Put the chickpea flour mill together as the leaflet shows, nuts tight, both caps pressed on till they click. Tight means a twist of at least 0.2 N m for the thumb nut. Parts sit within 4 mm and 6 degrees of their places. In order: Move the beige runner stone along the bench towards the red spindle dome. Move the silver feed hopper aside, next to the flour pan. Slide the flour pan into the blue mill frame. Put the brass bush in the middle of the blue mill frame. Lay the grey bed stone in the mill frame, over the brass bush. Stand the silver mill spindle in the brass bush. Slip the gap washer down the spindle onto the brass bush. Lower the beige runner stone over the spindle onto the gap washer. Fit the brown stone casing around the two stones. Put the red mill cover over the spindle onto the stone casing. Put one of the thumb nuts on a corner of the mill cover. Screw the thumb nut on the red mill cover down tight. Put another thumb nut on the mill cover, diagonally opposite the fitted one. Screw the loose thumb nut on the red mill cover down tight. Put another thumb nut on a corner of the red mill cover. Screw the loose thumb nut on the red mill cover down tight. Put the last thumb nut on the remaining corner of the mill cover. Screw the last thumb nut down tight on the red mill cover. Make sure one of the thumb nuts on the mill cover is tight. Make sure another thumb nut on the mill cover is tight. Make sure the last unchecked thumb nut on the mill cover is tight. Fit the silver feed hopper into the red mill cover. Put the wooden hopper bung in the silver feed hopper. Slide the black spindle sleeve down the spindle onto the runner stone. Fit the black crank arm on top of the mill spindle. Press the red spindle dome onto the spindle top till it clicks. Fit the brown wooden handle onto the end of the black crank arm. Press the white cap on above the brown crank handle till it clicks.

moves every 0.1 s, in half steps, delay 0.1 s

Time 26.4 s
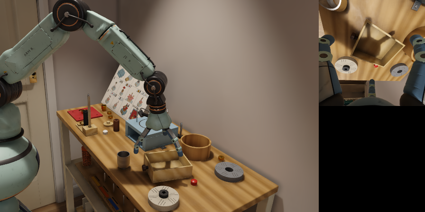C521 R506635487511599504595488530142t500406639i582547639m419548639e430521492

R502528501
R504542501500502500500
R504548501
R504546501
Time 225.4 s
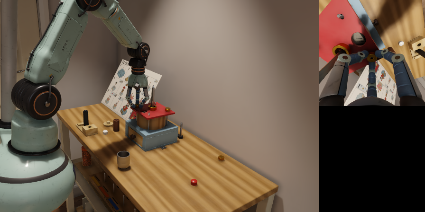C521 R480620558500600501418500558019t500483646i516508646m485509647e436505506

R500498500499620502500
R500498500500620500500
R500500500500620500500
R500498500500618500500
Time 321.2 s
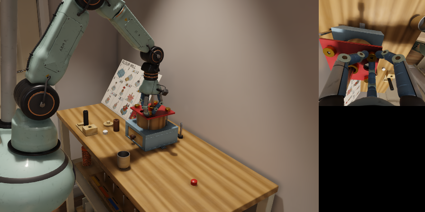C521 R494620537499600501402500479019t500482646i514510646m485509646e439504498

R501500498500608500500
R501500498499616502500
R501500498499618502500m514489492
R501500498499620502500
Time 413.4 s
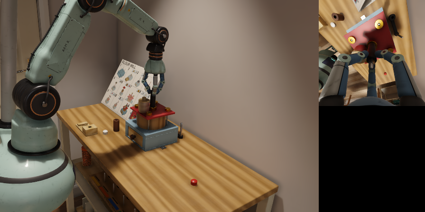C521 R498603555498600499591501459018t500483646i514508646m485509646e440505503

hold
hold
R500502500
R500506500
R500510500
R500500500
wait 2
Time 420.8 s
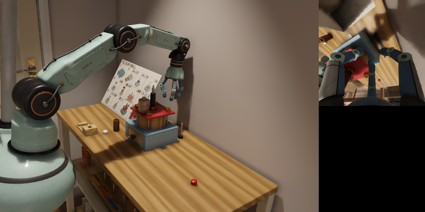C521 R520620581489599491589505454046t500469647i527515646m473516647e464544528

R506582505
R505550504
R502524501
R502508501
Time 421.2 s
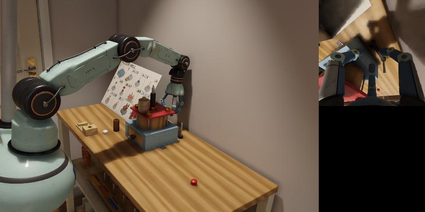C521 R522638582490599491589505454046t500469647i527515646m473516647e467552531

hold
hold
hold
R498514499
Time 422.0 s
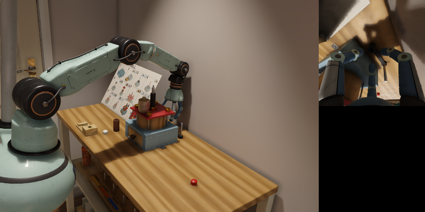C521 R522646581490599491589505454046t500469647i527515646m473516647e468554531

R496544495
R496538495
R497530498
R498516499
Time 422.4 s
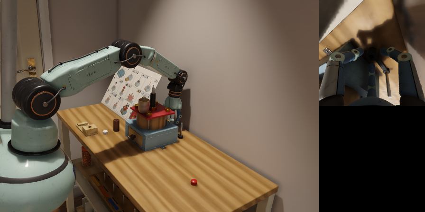C521 R521655580490599491589505454046t500469647i527515646m473516647e469557532

hold
hold
Rt500506500i496498500m505497500
hold
Rt500506500i496498500m505497500
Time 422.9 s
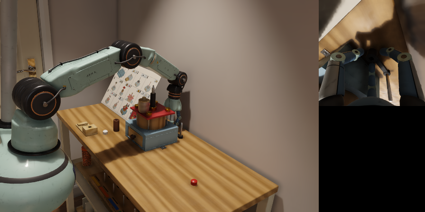C521 R521656580490599491589505454041t500472647i525515647m475514647e469558532

Rt500506500i496497500m505497500
Rt500506500i496497500m505497500
Rt500506500i496497500m505497500
Rt500501500i496498500m505497500
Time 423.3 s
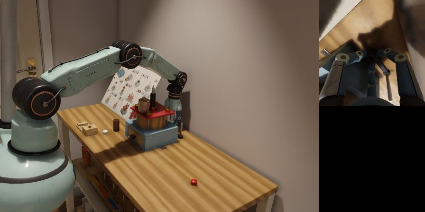C521 R521656580490599491589505454028t500479647i520511647m481511647e469558532

Ri496498500m502498499
Rt500503499i499499500m502498499
Rt500513495i488493494m513492493
Rt500521490i478488487m523487486
hold
Rt500518491
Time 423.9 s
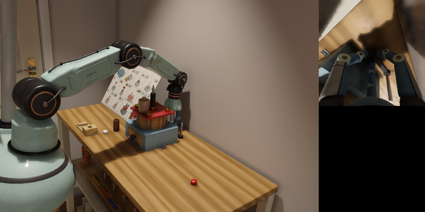C521 R521656580490599491589505454023t500481647i518510646m484510647e469558532

Ri480487487
hold
hold
R502482501
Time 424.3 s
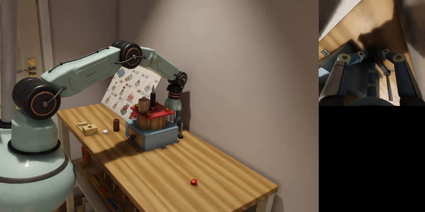C521 R521656580490599491589505454021t500482646i517510646m484510646e469558532

R505460504
R507426508
R507398508
R502380501t500519490i477486485m524485484
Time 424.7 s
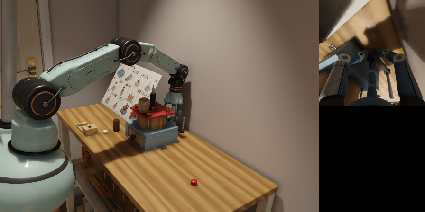C521 R522645581490599492589505454021t500482646i517510646m484510646e468555531

R494374495t500521488i474484482m526483481
R489372491t500523487i471483480m529481479
R487372487497500500500
R487374487
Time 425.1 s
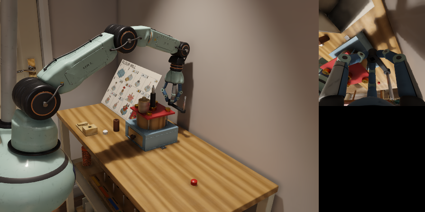C521 R520618580490599492589505454021t500483646i517510646m485510646e464543528

R487376487
R482378481
R473384469500500500500
R454410445501500498500
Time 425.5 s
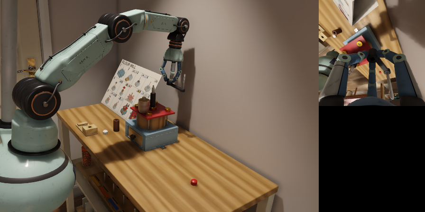C521 R517591576490599491589505454021t500483646i517510646m485510646e459532524

R438440420502500497500
R430470408502498497500
R432492412502498497500
R452510441502500497500
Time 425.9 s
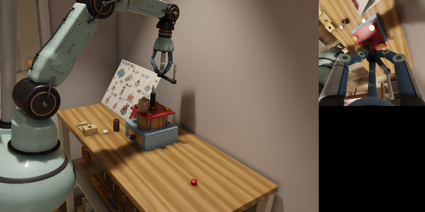C521 R503581560493600494589504455021t500483646i517510646m485510646e445511509

R478518470
R493514489
hold
hold
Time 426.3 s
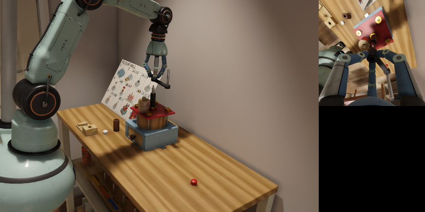C521 R498584553494600495589503455021t500483646i517510646m485510647e438504501

hold
R500500500498500499500
hold
hold
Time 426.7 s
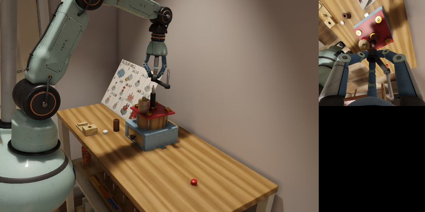C521 R498584553494600495589503455021t500483646i517510646m485510647e438504501

R500498500
hold
R500502503498500499500
R499506504496498499500
R499508504494498498500
R499508504494498498500
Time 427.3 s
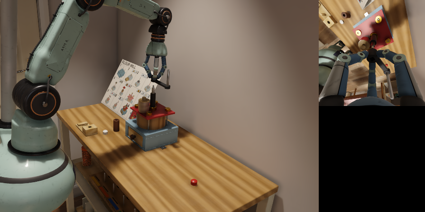C521 R498585554494600493589502455021t500483646i517510646m485510647e438504502

R498510503495498496500
R498510503495498496500
R498508503
R499510504496498499500t500522488i471482479m529481478
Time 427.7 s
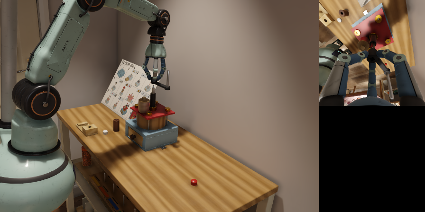C521 R498587555496599489590499456021t500483646i517510646m485510647e438505503

R499510502
R500510500
R500510500
R500510500
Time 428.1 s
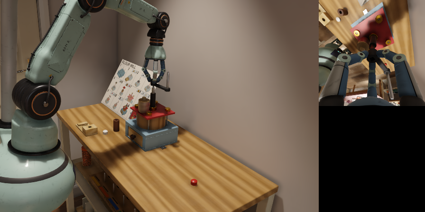C521 R498589555497599488590498457021t500483646i517510646m485510646e439506504

R500510500
R500510500
R500510500
R500510500
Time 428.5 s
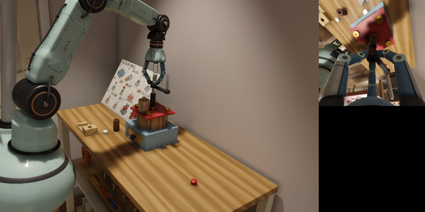C521 R498592555497599488590498457021t500483646i517510646m485510646e439506505

R498510499
R498510499
R500510500
R500510500
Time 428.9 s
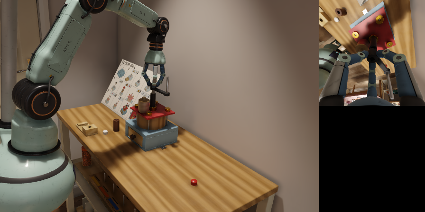C521 R498594555497599488590498457021t500483646i517510646m485510646e440506505

R500510500
R500508500
R500508500
R500510500
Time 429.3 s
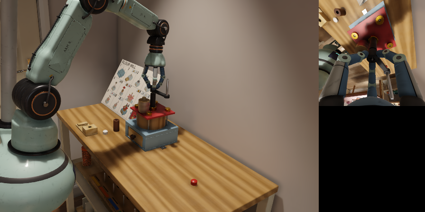C521 R498597555497599488590498457021t500483646i517510646m485510646e440507506

R500510500
R500508500
hold
hold
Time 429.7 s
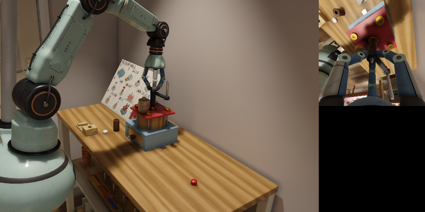C521 R498599555497599488590498457021t500483646i517510646m485510646e441507506

R500500500500506500500
R500498500500512500500
hold
R500498500
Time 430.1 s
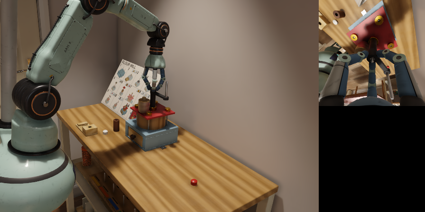C521 R498599555496599488588498453021t500483646i517510646m485510646e441507506

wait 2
Rt500511495i484490491m516489491
Rt500499500i499500500m501500500
R500500500t500498500i502501500m498501500
Rt500496500i503502500m497502500
Rt500490500i508505500m491505499
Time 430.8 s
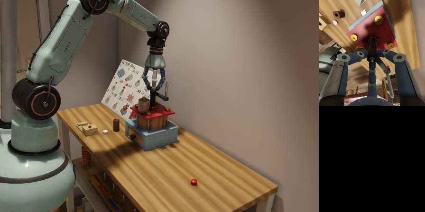C521 R498598555496599488588498453025t500481646i519511647m483511647e441507506

Rt500489500i510505500m489505499
Ri506503500m492503499
Rt500497500i502501500m497501500
hold
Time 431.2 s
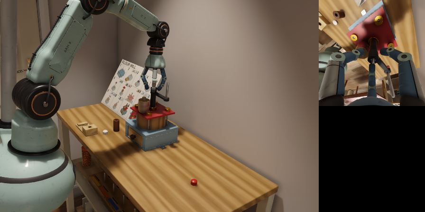C521 R498599555496599488588498453046t500470646i527516647m473516646e441507506

hold
R500482500
R500460500t500504500i496498500m504498500
R501426498t500506499i492496498m507496498
R506404489t500503500i497498500m503498500
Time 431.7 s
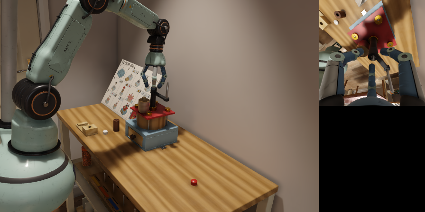C521 R498594555496599488588498453044t500470646i527515647m474515646e440507505

R523418454501500498500t500507498i491495497m509495497
R542446416503500500500t500500501i500500501m500500501
R553474395503498500500t500498501i502501501m498501501
R557490387504498498500
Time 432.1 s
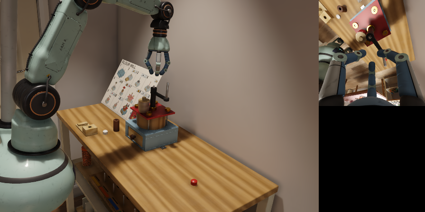C521 R502578545497599490588498453029t500476645i519511645m481511645e437503499

R557496387504498498500
R559496384503498500500
R558498386504498498500
R558498386
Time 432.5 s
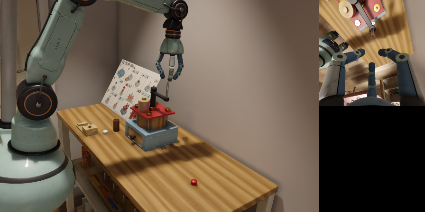C521 R514576521497600493589499454037t500473647i523513646m477513646e438501490

R558496386502498497500
R558498386504498498500
R559498384504498498500
R558504386
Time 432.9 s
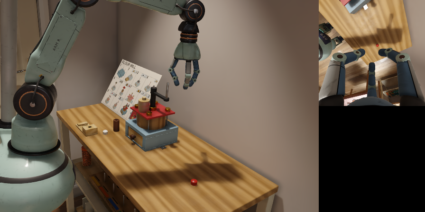C521 R527575496499600497589500455037t500473647i523513646m477513646e443502483

R552528396501498498500
R544558410501498498500
R528590444
R513614477500500497500
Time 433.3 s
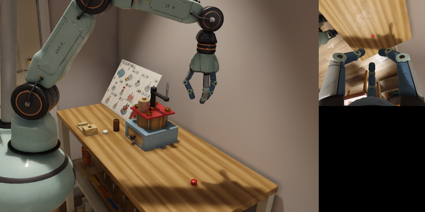C521 R538581473499600500590501456037t500473647i523513646m477513646e453507476

R504626495
R500630500
R499628502
R499628502
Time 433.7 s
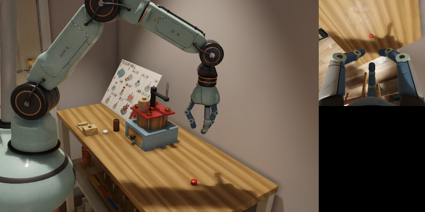C521 R540608470500600500590500456037t500473647i523513646m477513646e460512475

R499622502
R497614500
R499584502
R499552502
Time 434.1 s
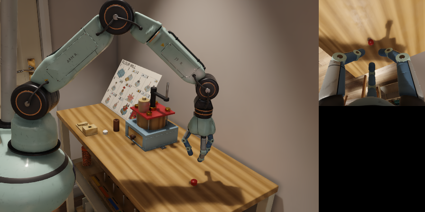C521 R539634470500600500590500456037t500473647i523513646m477513646e470520475

R500522500
hold
R498500499
hold
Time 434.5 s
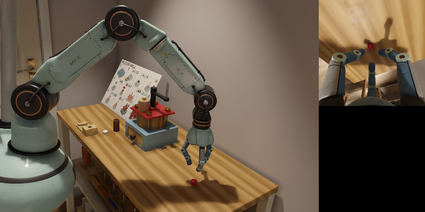C521 R539641470500600500590500456037t500473647i523513646m477513646e472523475

R500500500
hold
hold
R498514499
R498530499
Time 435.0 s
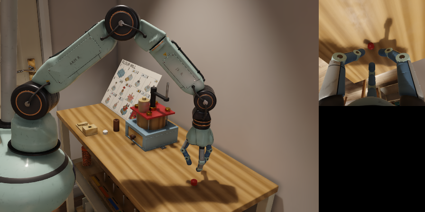C521 R539641470500600500590500456037t500473647i523513646m477513646e472523475

R497542498
R497550498
R497550498
R498546499
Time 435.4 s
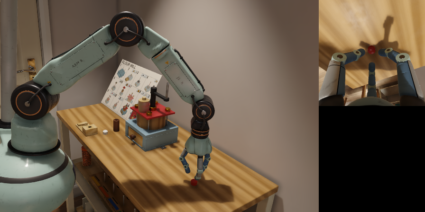C521 R539651469500600500590500456037t500473647i523513646m477513646e476527475

R500538500
R502530501
R499518502
hold
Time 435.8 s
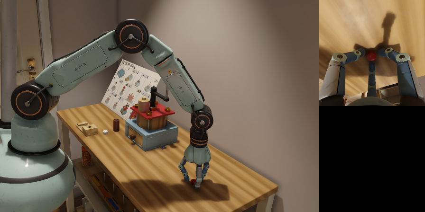C521 R539659469500600500590500456037t500473647i523513646m477513646e479532475

hold
Rt500505500i496498500m504498500
hold
Rt500505500i496498500m504498500
Rt500505500i496497500m504497500
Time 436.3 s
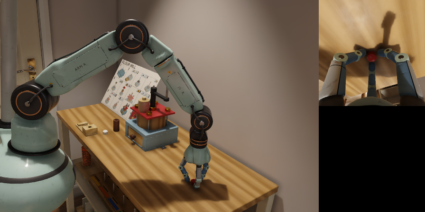C521 R539659469500600500590500456031t500476647i520512647m480512646e480533475

Rt500505500i496497500m504498500
Rt500505500i496497500m504497500
Rt500505500i496498500m504498500
Rt500502499i497499499m502499499
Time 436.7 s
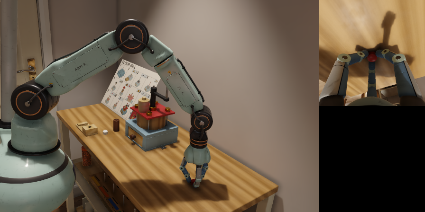C521 R539659469500600500590500456021t500482647i516509647m484510647e480533475

Rt500505497i492496496m507496496
Rt500509495i487493493m512493493
Rt500510495i487492492m514492492
hold
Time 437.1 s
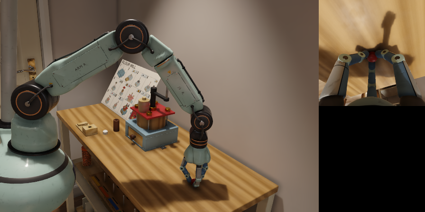C521 R539659469500600500590500456018t500483646i515509646m485509646e480533475

Rm512493494
hold
hold
R500482500
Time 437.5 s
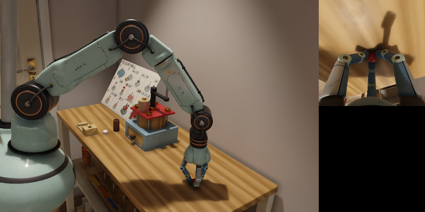C521 R539659469500600500590500456017t500484646i515508646m485508646e480533475

R500460500
R500426500
R500396500
R501378498
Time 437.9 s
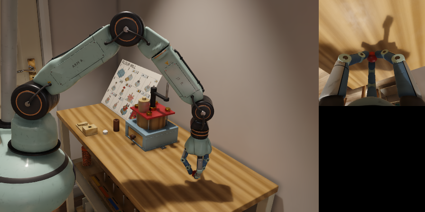C521 R539647469500600500590500456017t500484646i515508646m485508646e476527475

R501374498
R501370498
R500370500
R502370501
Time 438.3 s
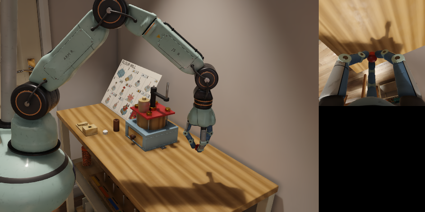C521 R539619469501600500590499456017t500484646i515508646m485508646e464515475

R500372503
R495374514i488493494m513494494
R487380530
R474394556500498503500
